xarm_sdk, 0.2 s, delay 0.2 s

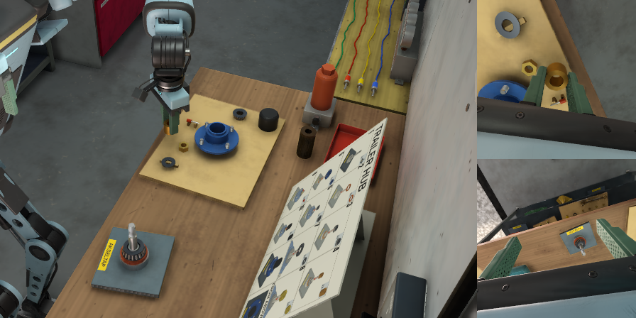R 285 -155 331, 0 0 -100, 0 100 0, 110. L 413 258 64, 0 0 -100, -80 61 0, 29. Base. Camera 889 -693 992, -21 68 -70, 93 36 7
right.set_servo_cartesian([284.9, -155.1, 331.0, -180.0, 0.0, 180.0])
right.set_gripper_position(850)
left.set_servo_cartesian([413.3, 257.7, 64.1, 180.0, 0.3, -127.3])
left.set_gripper_position(227)
base.move(0.0, 0.0, 0.0)

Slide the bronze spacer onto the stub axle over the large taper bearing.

right.set_servo_cartesian([285.3, -155.7, 330.7, -180.0, 0.0, 180.0])
left.set_servo_cartesian([436.0, 172.6, 97.2, 180.1, 0.1, -133.4])
left.set_gripper_position(177)
base.move(0.0, 0.1, 0.0)
